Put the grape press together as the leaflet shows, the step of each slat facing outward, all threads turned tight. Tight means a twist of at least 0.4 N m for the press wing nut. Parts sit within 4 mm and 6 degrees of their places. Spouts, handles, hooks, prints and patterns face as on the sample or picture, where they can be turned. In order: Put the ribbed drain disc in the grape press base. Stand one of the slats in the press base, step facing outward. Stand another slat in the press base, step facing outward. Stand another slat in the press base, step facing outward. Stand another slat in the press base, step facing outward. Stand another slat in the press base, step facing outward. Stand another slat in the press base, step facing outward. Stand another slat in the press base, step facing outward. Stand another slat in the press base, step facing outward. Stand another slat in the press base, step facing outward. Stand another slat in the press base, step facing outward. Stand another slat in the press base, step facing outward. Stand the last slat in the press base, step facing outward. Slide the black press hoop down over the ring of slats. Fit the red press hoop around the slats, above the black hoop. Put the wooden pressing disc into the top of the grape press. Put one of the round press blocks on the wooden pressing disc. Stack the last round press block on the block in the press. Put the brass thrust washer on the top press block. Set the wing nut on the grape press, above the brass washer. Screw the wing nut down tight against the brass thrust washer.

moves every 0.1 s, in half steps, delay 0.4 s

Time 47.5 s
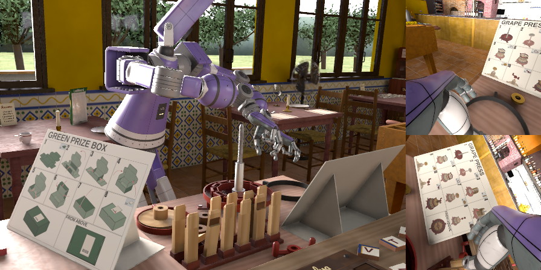C512 R557585587491592462593494464031t515524625i524570626m507570626r490540566e473526581 L596615681494582443401500511068t515495625i524412625m506412625r490459565e549541772

R441520414513532492500e447510479
R430522419513532494500e443510480
R425520426511530494500e437506481
R422518438511528494500e435506483
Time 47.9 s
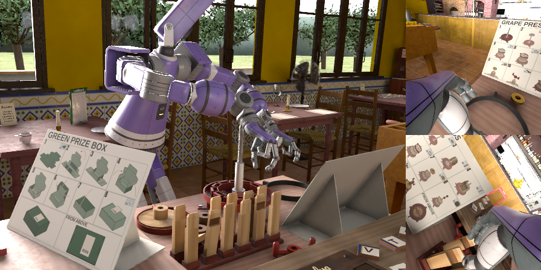C512 R550591566487596475581496442031t515524625i524570626m507570626r490540566e464529577 L596615681494582443401500511068t515495625i524412625m506412625r490459565e549541772

R433512453509522495500e444502488
R451508469506514497500
R473506484502508500500
hold
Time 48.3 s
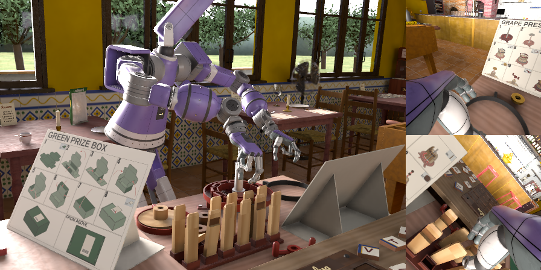C512 R534595550487598487566498425031t515524625i524570626m507570626r490540566e452531573 L596615681494582443401500511068t515495625i524412625m506412625r490459565e549541772

hold
R500502500500500500500t500501500i500499500m500499500
R500510500t500506500i500494500m500494500
R500522500
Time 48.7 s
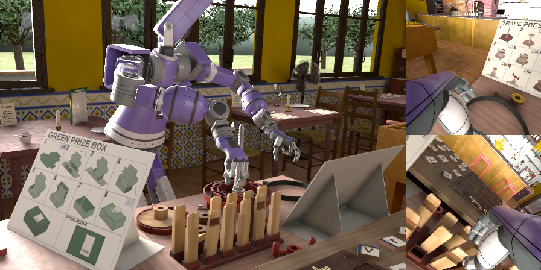C512 R525597544488599492558500418031t515524625i524570626m507570626r490540566e443532571 L596615681494582443401500511068t515495625i524412625m506412625r490459565e549541772

R502534502500502500500t500506500i500494500m500494500
R502538500t500505500i500494500m500494500
R500536500t500505500i500494500m500494500
R500526500t499505500i500494500m500494500
R500516500t499505500i500494500m500494500
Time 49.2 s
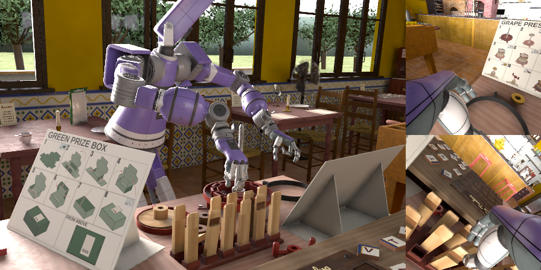C512 R525599544488599492558500418022t515528625i524565626m507565626r490540566e443533571 L596615681494582443401500511068t515495625i524412625m506412625r490459565e549541772

Rt500505500i500494500m500494500
Rt501508497i499495498m499496498
Rt503525490i497489495m499490494r500501498
Rt505538479i495483491m498483489r500500497
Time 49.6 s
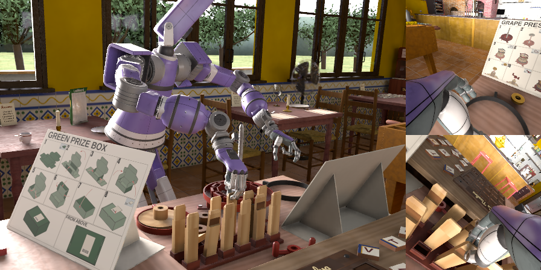C512 R525607544488599492557500418008t515534625i524558626m507558626r490540566e444536572 L596615681494582443401500511068t515495625i524412625m506412625r490459565e549541772

Rt506541476i495480490m498481488r500500497
Ri497478489m498480488r500500497
Rr500500497
Rm498480488r500495501
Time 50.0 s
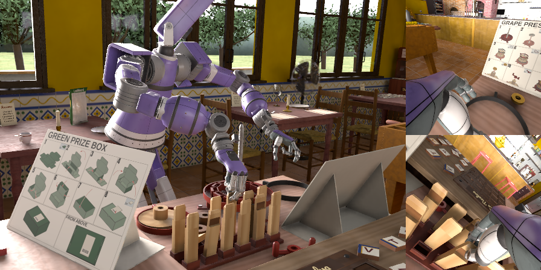C512 R525607544488599492557500418004t515536625i524555626m506555626r490540565e444536572 L596615681494582443401500511068t515495625i524412625m506412625r490459565e549541772

Rr500495501
Rr501496502
hold
Rr500499501
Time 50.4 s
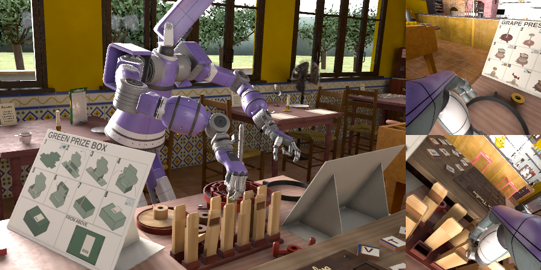C512 R526607544488599492557500418002t515538624i523555626m506555625r490540561e444537572 L596615681494582443401500511068t515495625i524412625m506412625r490459565e549541772

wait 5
R500484500
R500464500
R500438500500486500500e482466490
R498422502502472502500
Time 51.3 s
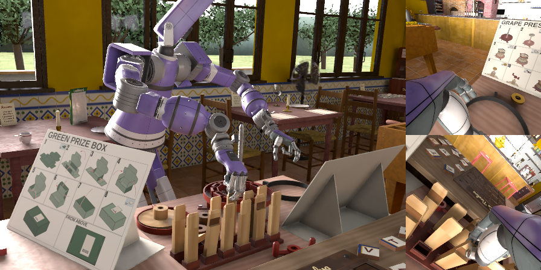C512 R526607544488599492557500418002t515538624i523555625m506555625r490534564e444537572 L596615681494582443401500511068t515495625i524412625m506412625r490459565e549541772

R498426514502460502500
R498438531500452500500
R494464555500448500500
R493484578500446500500
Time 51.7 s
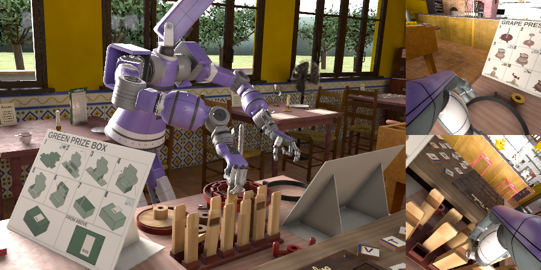C512 R526600544489599491560500420002t515538624i523555625m506555625r490534564e442533571 L596615681494582443401500511068t515495625i524412625m506412625r490459565e549541772

R492496586502448500500
R491500590502448500500e472490500
R491500592502448500500
R493500590502448500500
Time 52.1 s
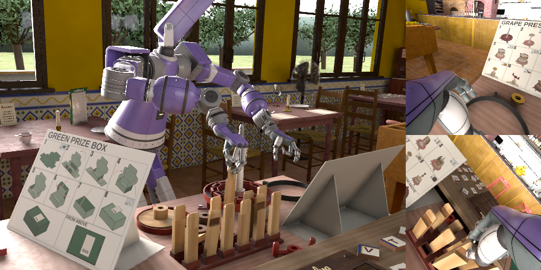C512 R525587551492599488584500445002t515538624i523555625m506555625r490534564e434527570 L596615681494582443401500511068t515495625i524412625m506412625r490459565e549541772

R493502590502448502500
R493500590500448502500
R491500592500448500500
R491500590502448500500
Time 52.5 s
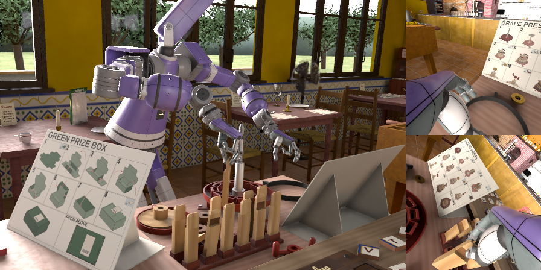C512 R524586570497599486598500481002t515538624i523555625m506555625r490534564e428526570 L596615681494582443401500511068t515495625i524412625m506412625r490459565e549541772

R493500588502450500500
R494502582502452502500
R496508555502462502500e520496499
R498512527500476500500
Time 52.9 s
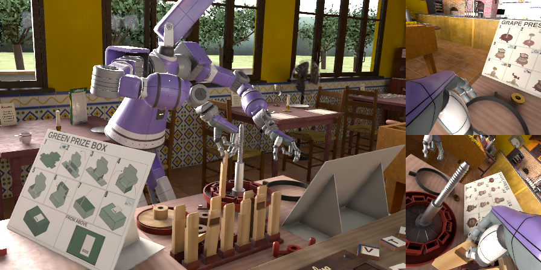C512 R522586590503599485598500521002t515538624i523555625m506555625r490534564e427526570 L596615681494582443401500511068t515495625i524412625m506412625r490459565e549541772

R499510508500490500500
hold
hold
hold
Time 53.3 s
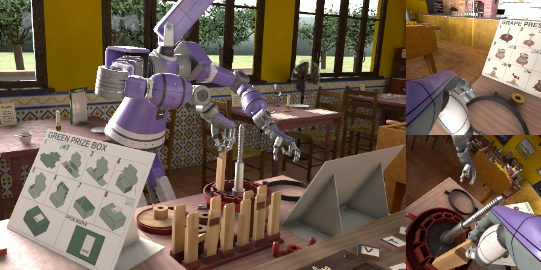C512 R521587606507599488585500553002t515538624i523555625m506555625r490534564e431526570 L596615681494582443401500511068t515495625i524412625m506412625r490459565e549541772

R500504498502498498500
R498506498
R498508498502498498500
R498508500502496498500
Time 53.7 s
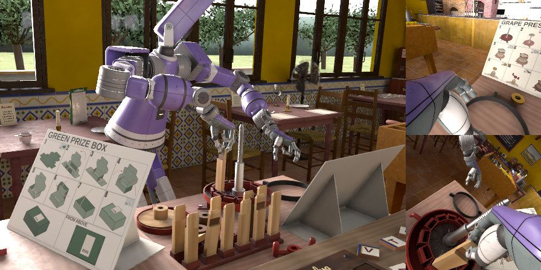C512 R521588607507599489583500556002t515538624i523555625m506555625r490534564e432526570 L596615681494582443401500511068t515495625i524412625m506412625r490459565e549541772

hold
hold
R500500498
hold
